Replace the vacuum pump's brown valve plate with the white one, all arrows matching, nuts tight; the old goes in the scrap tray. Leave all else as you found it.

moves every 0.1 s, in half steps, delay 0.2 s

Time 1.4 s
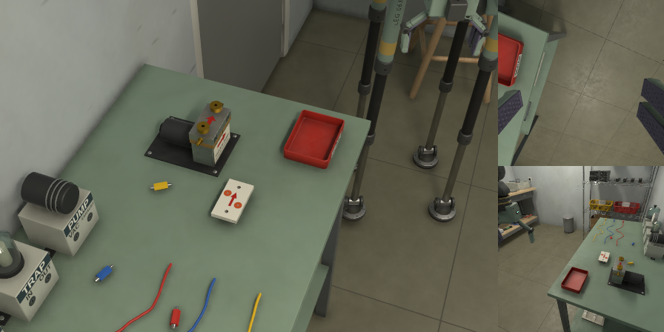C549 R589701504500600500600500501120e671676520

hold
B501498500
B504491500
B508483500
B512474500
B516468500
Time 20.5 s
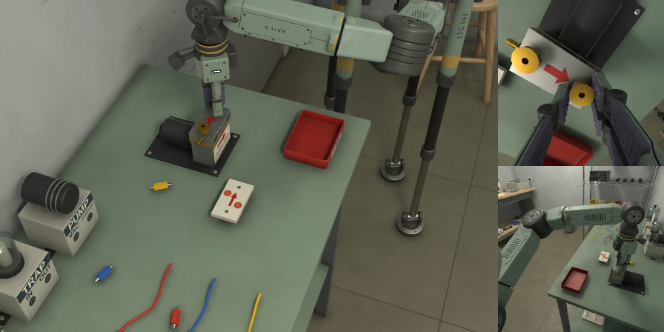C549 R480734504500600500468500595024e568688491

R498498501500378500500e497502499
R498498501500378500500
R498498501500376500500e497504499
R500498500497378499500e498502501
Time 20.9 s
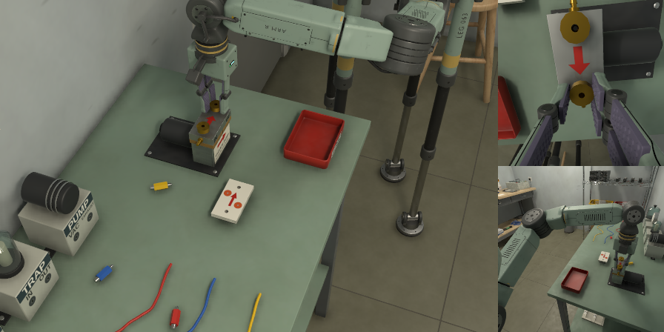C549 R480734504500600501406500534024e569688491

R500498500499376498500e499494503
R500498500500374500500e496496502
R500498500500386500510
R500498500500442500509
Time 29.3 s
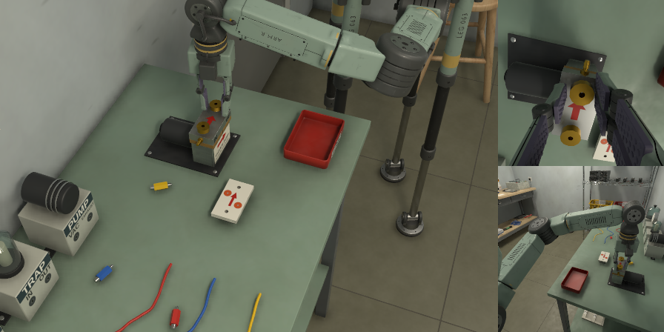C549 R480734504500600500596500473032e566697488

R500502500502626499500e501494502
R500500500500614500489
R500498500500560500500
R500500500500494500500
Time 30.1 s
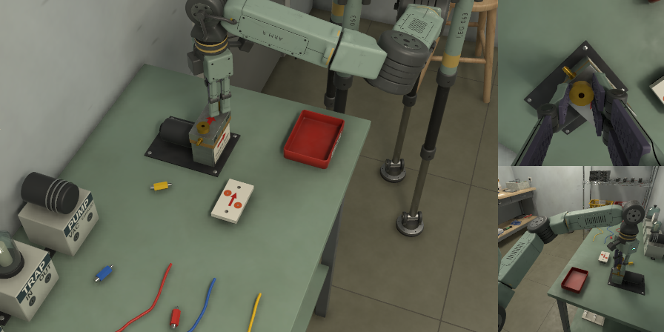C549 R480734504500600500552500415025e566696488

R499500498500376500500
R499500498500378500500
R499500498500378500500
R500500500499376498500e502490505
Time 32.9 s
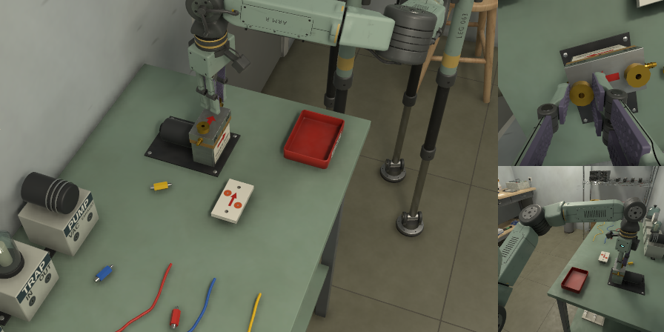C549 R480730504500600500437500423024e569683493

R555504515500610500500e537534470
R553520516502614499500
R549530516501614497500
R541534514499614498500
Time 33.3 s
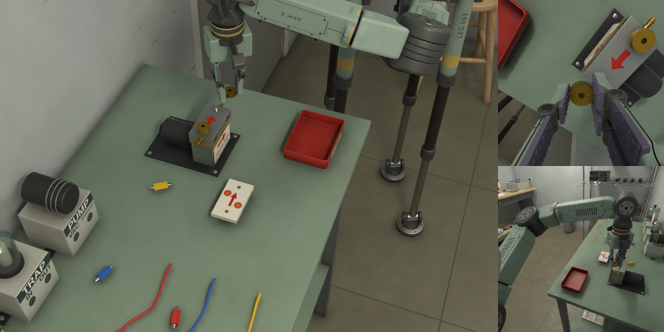C549 R489727507499600500402499482024e575686489

R536538512499614498500
R534542511500614500500e528532483
R531548510502616499500e529524487
R527550507502612499500e529514491
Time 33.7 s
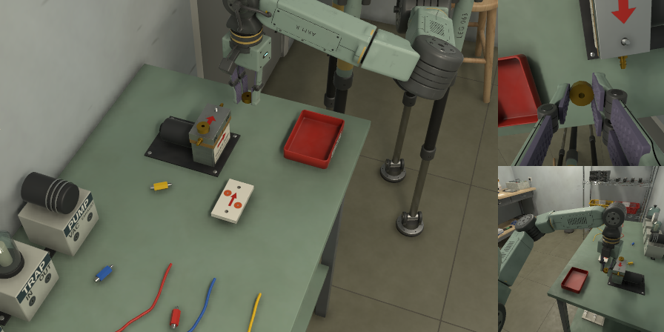C549 R498735510500600499421500561024e581696484

R520556506500614500500e521530488
R518562505500614500500e517530490
R511560504500594500500e515520493
R507558501500576500500
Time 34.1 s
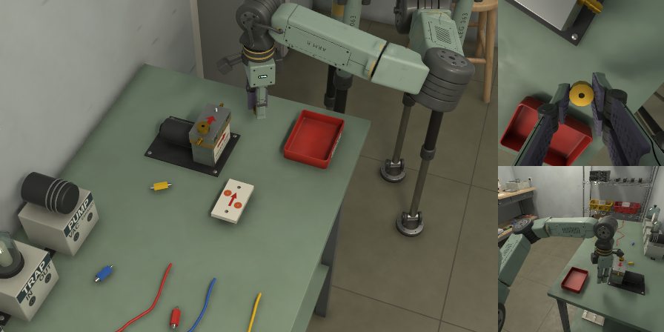C549 R503746512500600500491500600024e586701482

R503544501500544500500
R501530502
R500514500
R500504500500500500516
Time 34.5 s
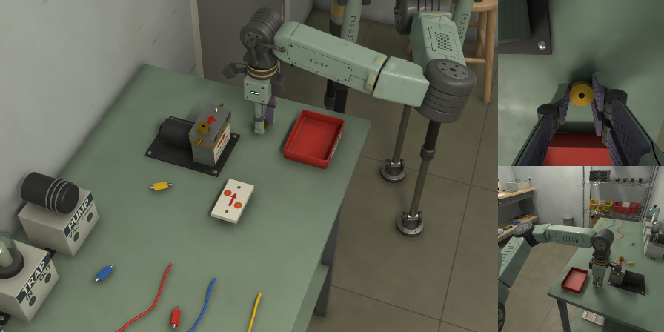C549 R505757512500600500536500593024e588706480

hold
hold
hold
R500500500
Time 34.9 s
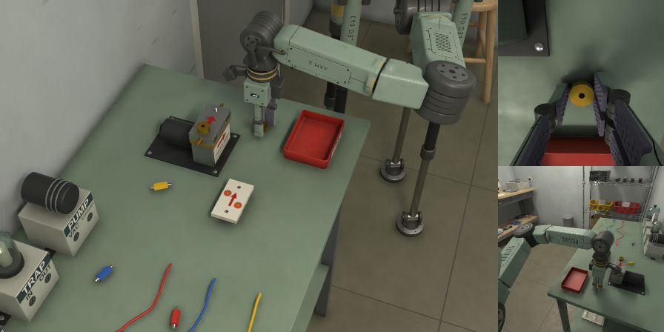C549 R504758512500600500536500593033e588707480

hold
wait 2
R500476500500506500500
R500450500500518500500
R497426497500550500500
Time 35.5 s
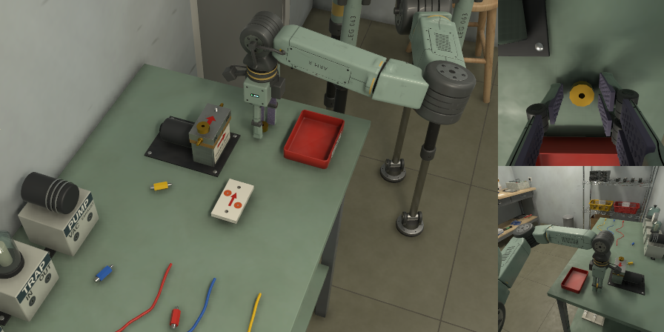C549 R505758512500600500536500593041e588707480

R490416493500582500500e490452513
R478416486500600500500e480458513
R469426479500602500500e472462515
R460438470500604500500e465470515
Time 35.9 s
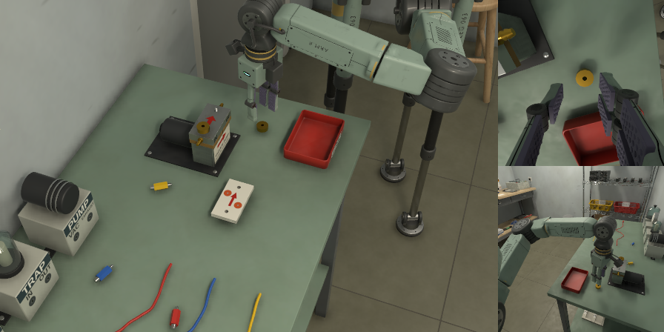C549 R503742511500600500572501570041e587701481

R456446465500604500500
R452454462500606500500e455484516
R449462459500606500500e454480519
R444468457498604501500
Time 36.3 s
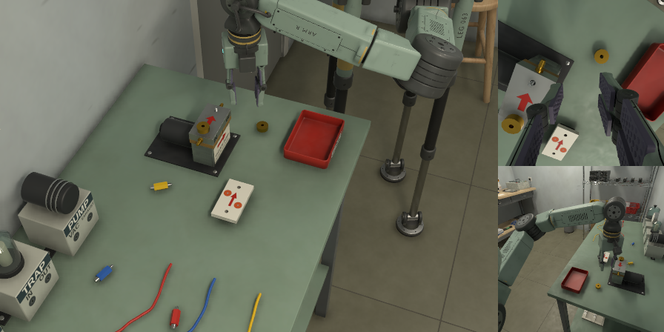C549 R495729505500600501600500502041e580695484

R440476454498604501500
R437494452498602501500
R437512452498600501500
R453536464498584501500
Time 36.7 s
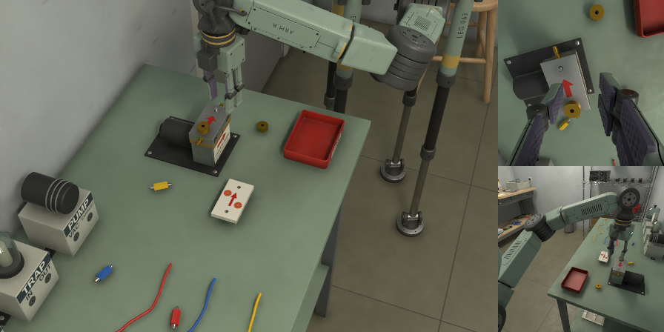C549 R483723495500600501574500433041e569693488

R471554478498568501500e487512501
R487554490499538503500e506506495
R496540495499516503472
R499522498
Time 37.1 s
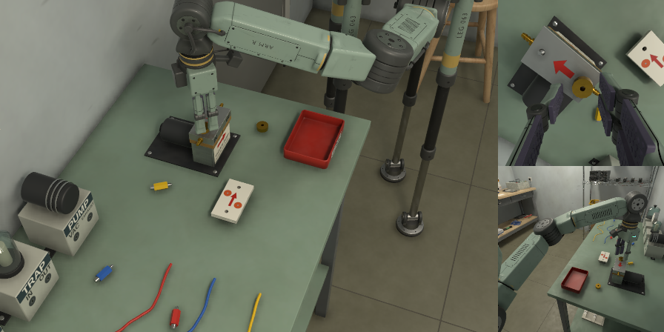C549 R474730489501600501527500404041e560697491

hold
hold
hold
hold
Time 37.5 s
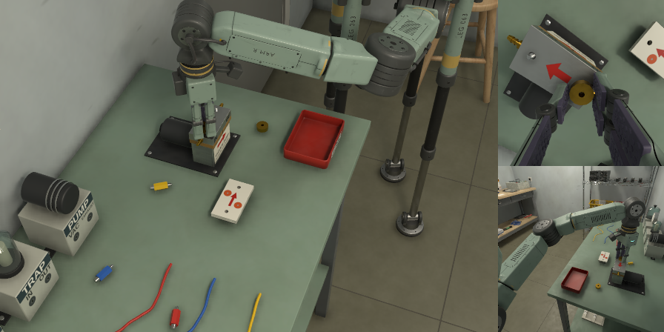C549 R474734489500600500524500403025e561698490

hold
R500500500
hold
hold
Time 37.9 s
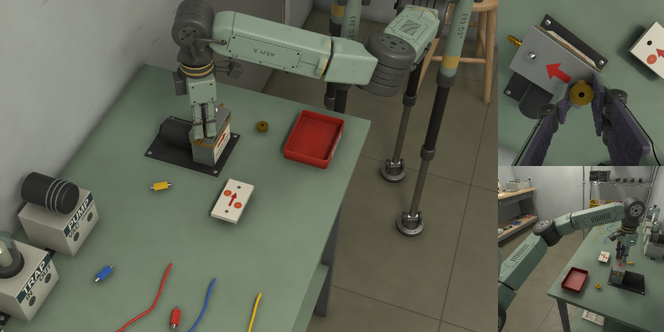C549 R474734489500600500525500403024e561698490

R500500500500452500500
R500500500500406500500
R500500500500384500500
R500500500500384500506
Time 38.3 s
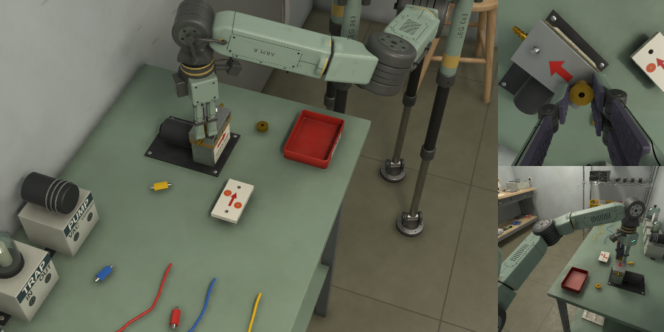C549 R474734489500600500546500411024e561698490

R500500500500384500500
R500500500500382500500
R500500500500382500500
R500500500500384500500
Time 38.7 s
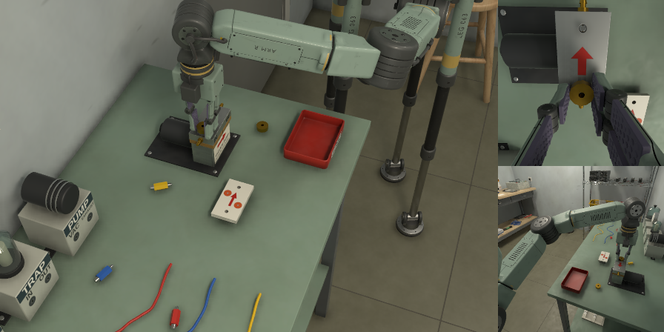C549 R474734489500600500597500475024e562695490

R500500500500386500500
R500500500500386500500
R500500500500384500500
R500500500500384500500
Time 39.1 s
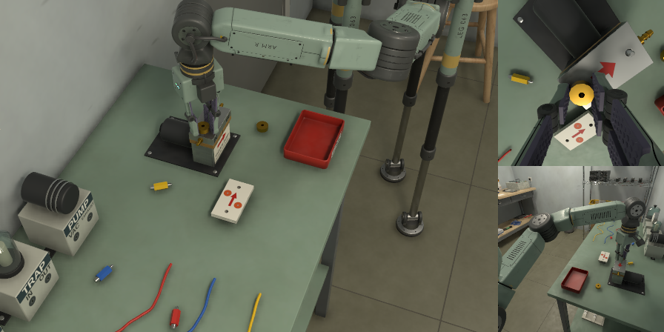C549 R474734488500600500583500556024e563692492

R500500500500382500500
R500500500500382500500
R500500500500382500500e502498499
R500500500500382500500
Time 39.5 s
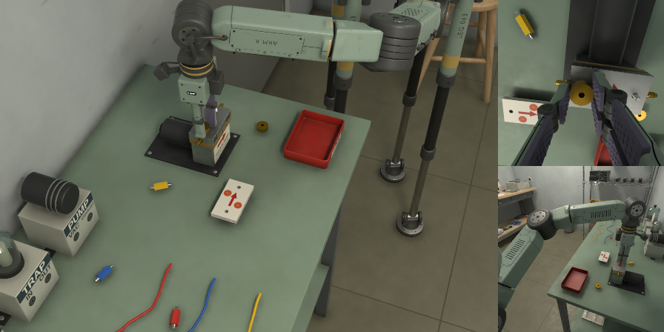C549 R474734488500600500513500599024e563688493

R500500500500382500500e501506497
R500500500500382500500
R500500500500382500500e501496502
R500500500500384500500e501504497
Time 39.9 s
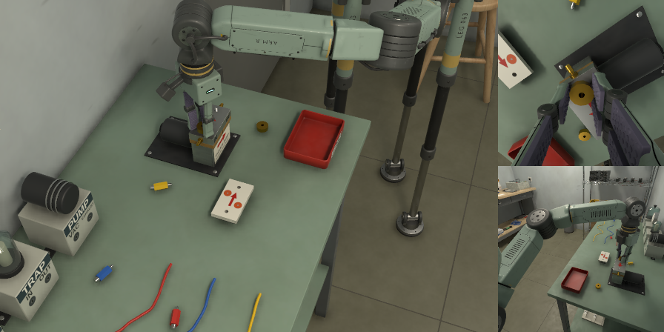C549 R474734488500600500434500575024e563687493

R500500500500382500500
R500500500500382500500e501494502
R498500501500384500500e499506498
R498500501499384498500
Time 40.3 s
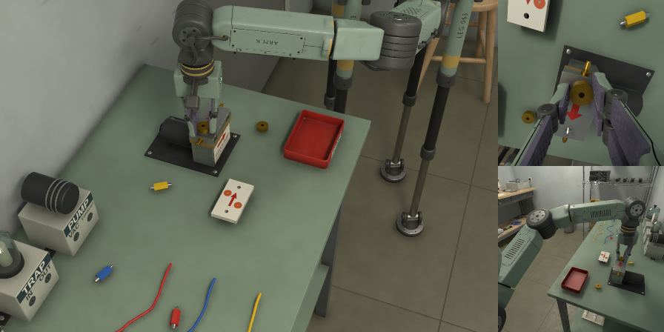C549 R474734488500600501400500500024e563687493

R498500501499384498500
R500500500500392500510e502486505
R500500500500444500508
R500500500500508500500
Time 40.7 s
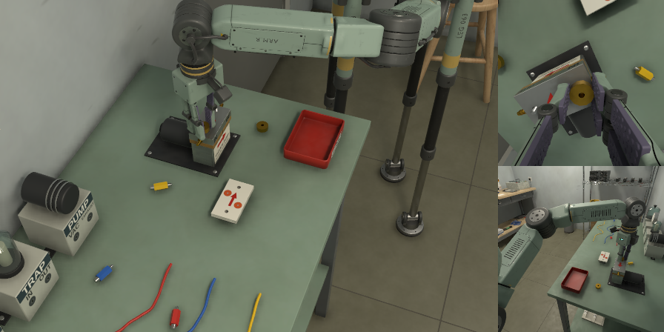C549 R474734489500600500433500426024e563686494

R500500500500568500500
R500500500500604500500
R499500498500620500500
R500500500500622500500
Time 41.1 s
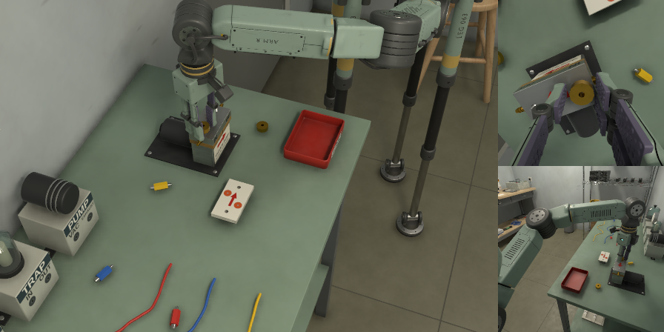C549 R474734489500600500422500438033e563686494

R500500500500624500500
R500500500498622501500
R500500500500626500500
R500500500500622500500
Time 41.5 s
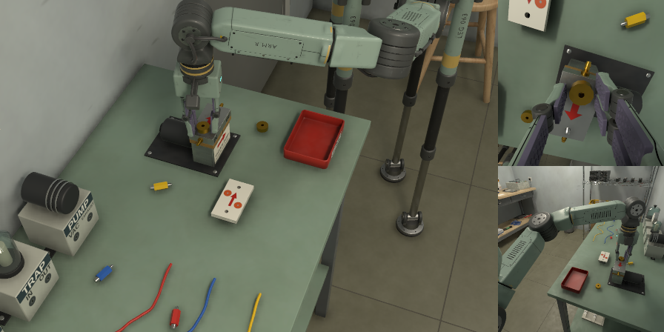C549 R474734488500600500402500521033e563691492

R499502498500624500500
R500502500500626500500
R500500500500624500500
R498498501500624500500
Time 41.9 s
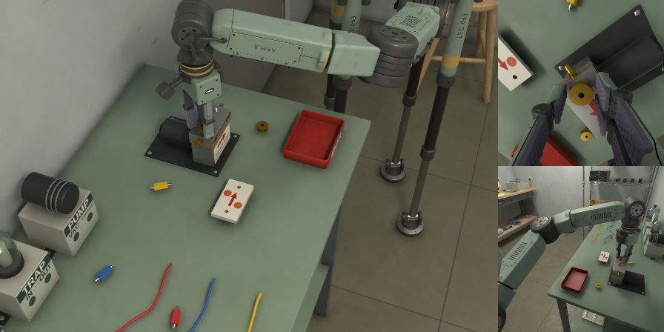C549 R474734488500600500455500590033e562694491

R500500500500624500500
R500500500500624500500
R500500500500624500500
R498500501500624500500e503496501
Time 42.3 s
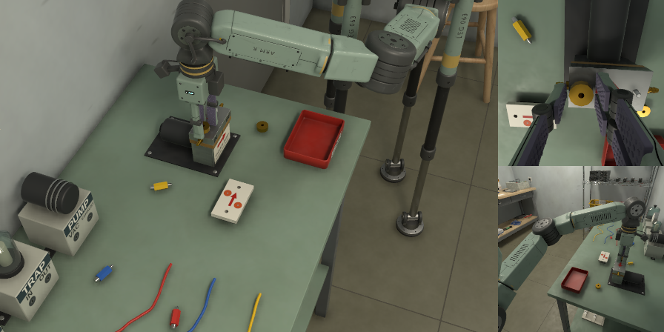C549 R474734488500600500542500591033e561697490

R500502500500626500500
R500500500500624500500
R500500500500622500500
R500500500500622500500e500498500
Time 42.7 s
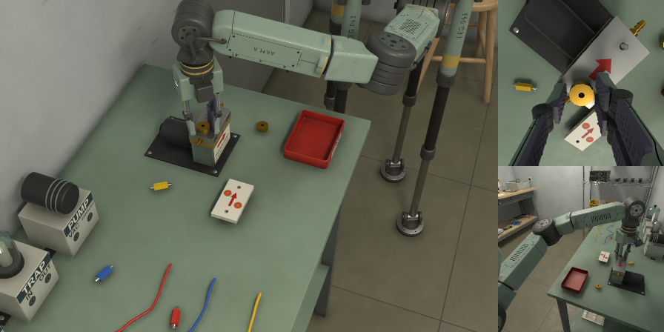C549 R474734489500600500597500523033e561697490

R500500500500624500500e503488503
R500500500500622500500
R500500500500626500500
R501500502500614500489
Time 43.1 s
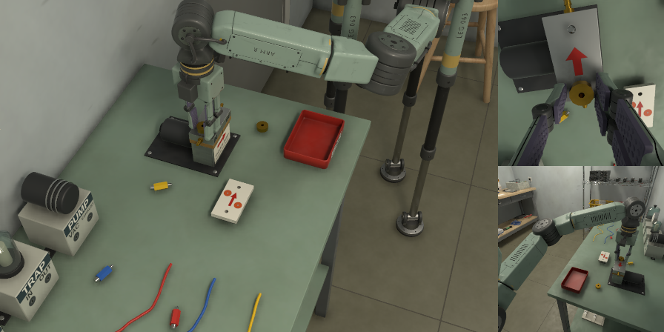C549 R474734489499600500580500440033e561698490

R500500500500558500500
R500500500500494500500
R500500500500432500500
R500500500500396500500
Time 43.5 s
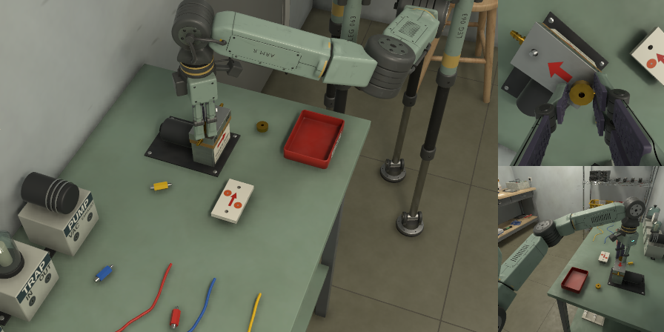C549 R474734489500600500532500405025e561699489

R500500500499380498500
R500500500499378498496
R500500500500378500500
R500500500500378500500
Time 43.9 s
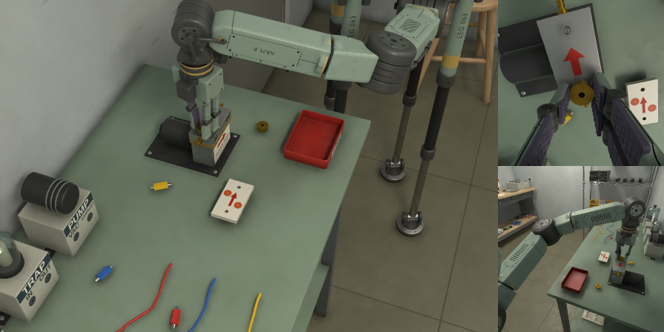C549 R474734489500600500588500452025e561697490

R500500500500374500500
R500500500500374500500
R500500500500376500500
R500500500500376500500
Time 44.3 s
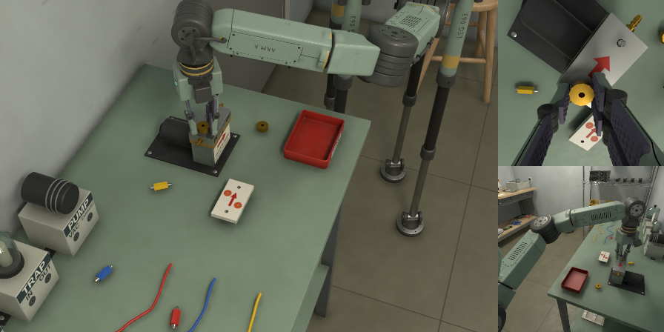C549 R474734488500600500592500538024e562694491

R500500500500378500500
R500500500500376500500
R500500500500376500500
R500500500500378500500
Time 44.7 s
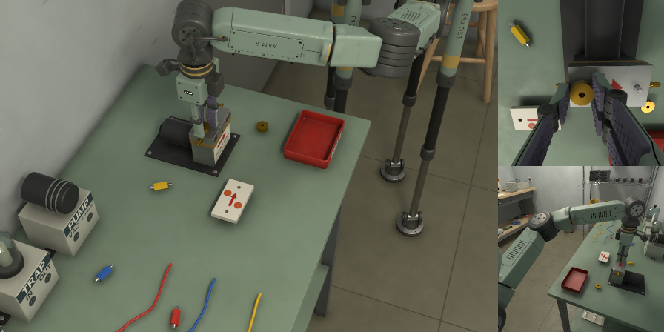C549 R474734488500600500527500596024e563690492

R500500500500378500500e501494502
R500500500500376500500
R500500500500376500500e500500500
R500500500500374500500e499504498
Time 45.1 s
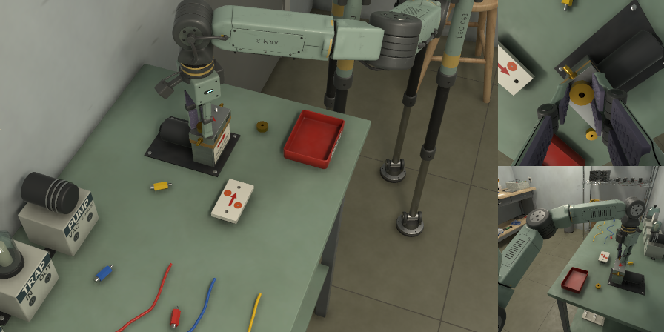C549 R474734488500600500443500582024e563687493

R498500501500374500500
R498500501499374498500e497504499
R498500501499376498500
R500500500500374500500e498498501
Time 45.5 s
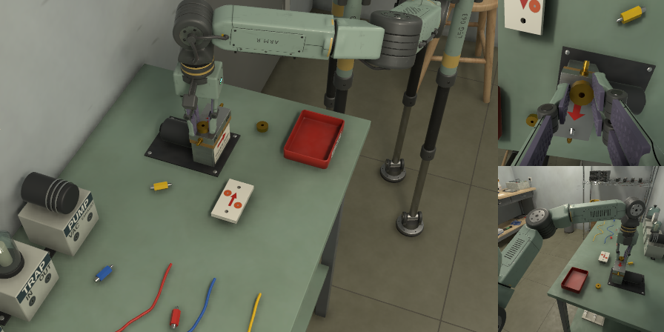C549 R474734489500600500400500507024e564687493

R500500500500376500500e499506498
R500500500500382500500
R500500500500426500500
R500500500500472500500
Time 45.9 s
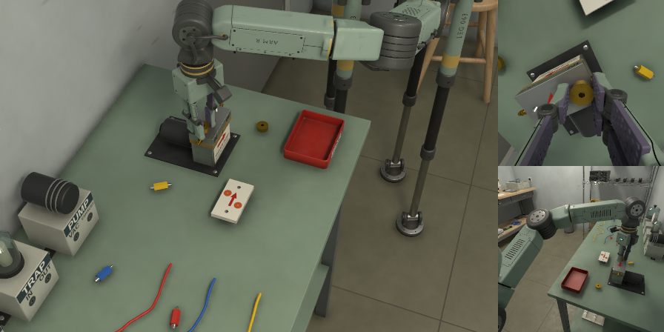C549 R474734489500600500432500426024e563687493

hold
hold
R500500500500516500510
R500500500500536500508
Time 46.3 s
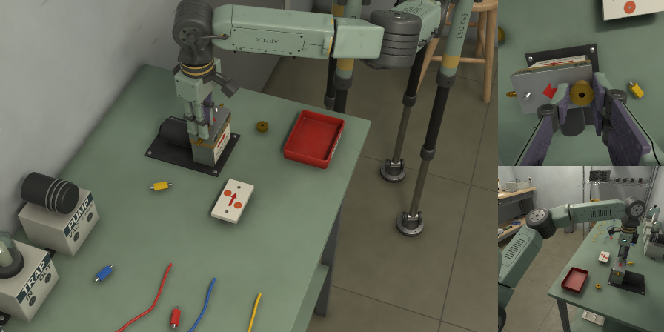C549 R474734489500600500450500413024e564686494

R500500500500572500500
R500500500500604500500
R500500500500622500500
R500500500500622500500
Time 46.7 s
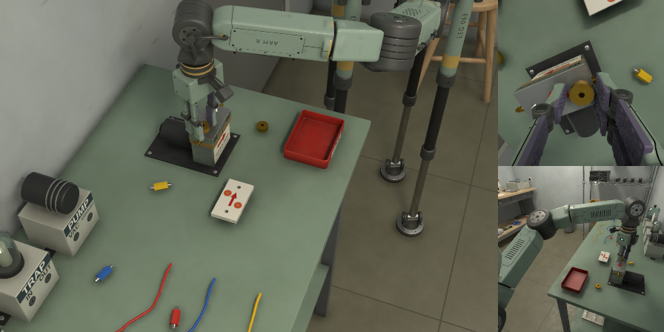C549 R474734489500600500422500438033e563688493

R499500498500626500500
R499500498500626500500
R500500500500624500500
R500500500500624500500
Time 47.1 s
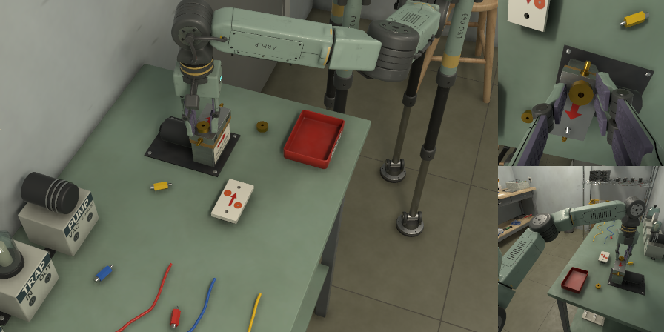C549 R474734488500600500402500521033e562692492

R500500500500624500500
R500500500500624500500
R500500500501624502500
R500502500500624500500
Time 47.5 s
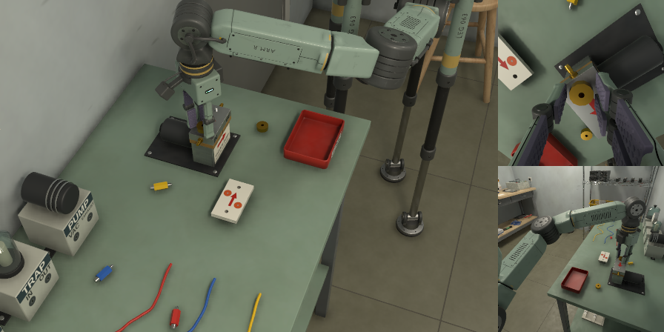C549 R474734488500600500455500589033e561695491

R499500498500622500500
R498500501500622500500e500500500
R500500500500626500500
R500500500500624500500
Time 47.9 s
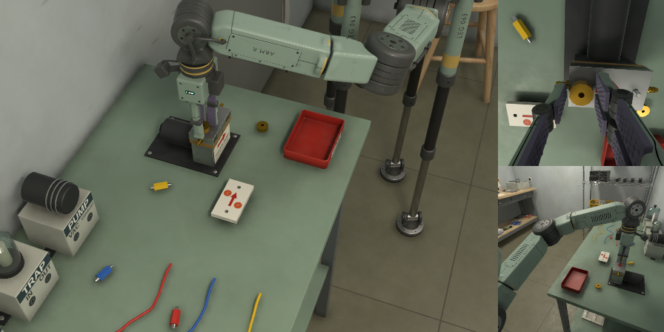C549 R474734488500600500541500591033e561698490

R500500500500624500500
R498500501500624500500e500502500
R501500502500626500500e503486503
R500500500500624500500
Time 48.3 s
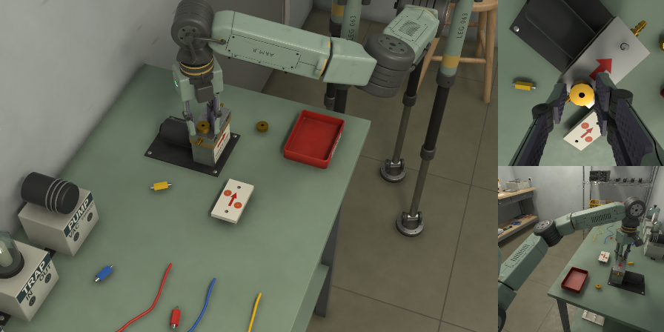C549 R474734488500600500597500524033e561699490

R500500500500624500500
R500500500500624500500
R500500500500626500500
R501500502500614500489
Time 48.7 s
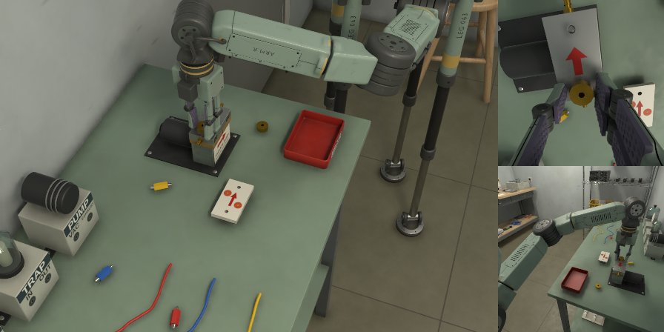C549 R474734489500600500580500440033e561698490

R500500500500558500500
R500500500500492500500
R500500500500434500500
R500500500500396500500
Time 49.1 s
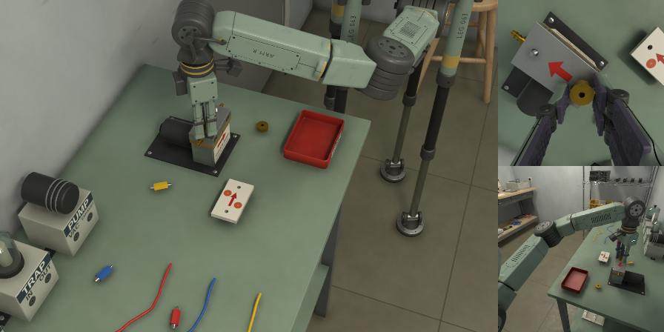C549 R474734489500600500532500405025e561700489

R500500500500378500500
R500500500502374499496
R500500500502376499500
R500500500500376500500
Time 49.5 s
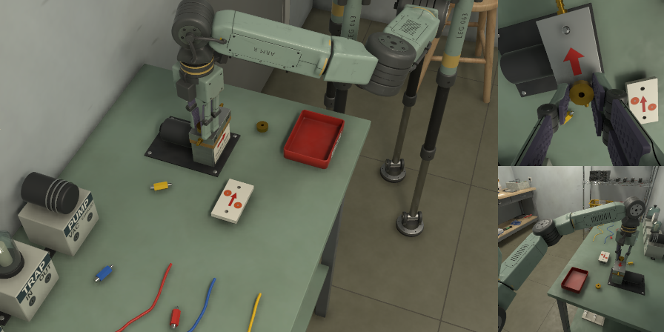C549 R474734488500600500587500452025e561698490

R500500500500376500500
R500500500500378500500
R500500500500374500500
R500500500500376500500
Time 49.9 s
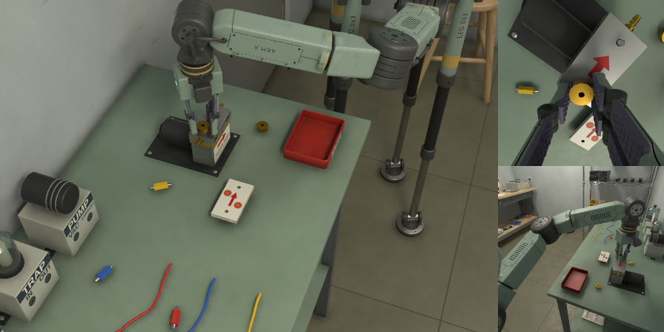C549 R474734488500600500593500538024e562695490

R500500500500376500500
R500500500500374500500
R500500500500378500500
R500500500500376500500
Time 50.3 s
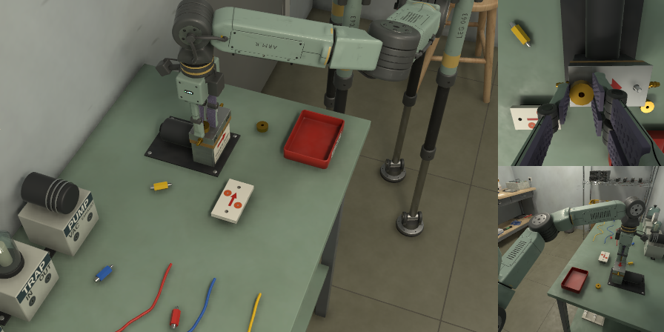C549 R474734488500600500528500596024e563691492

R500500500500374500500
R500500500500374500500e502490504
R500500500500378500500e497502499
R500500500500374500500
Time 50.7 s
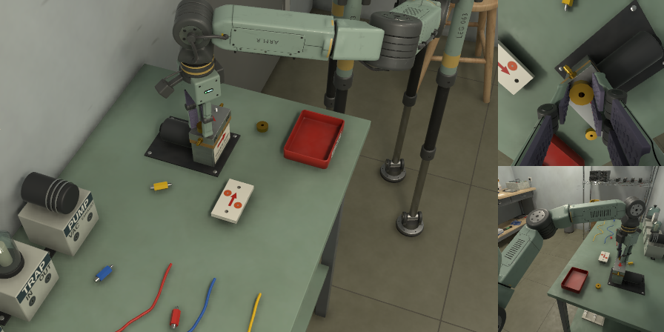C549 R474734488500600500443500582024e564687493

R500500500500376500500e498500501
R500500500500376500500e497502499
R500500500500378500500
R500500500500374500500e497502499
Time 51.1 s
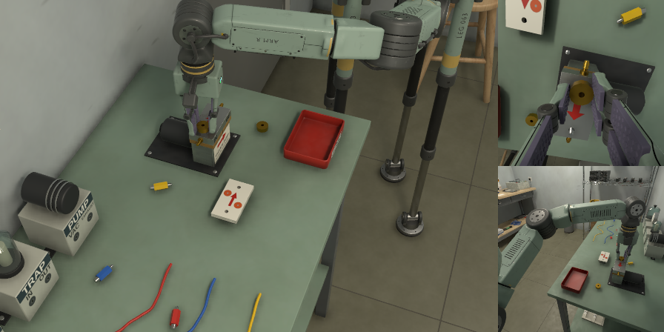C549 R474734489500600500400500507024e564687493

R500500500500376500500
R500500500500386500510
R500500500500440500508
R500500500500508500500
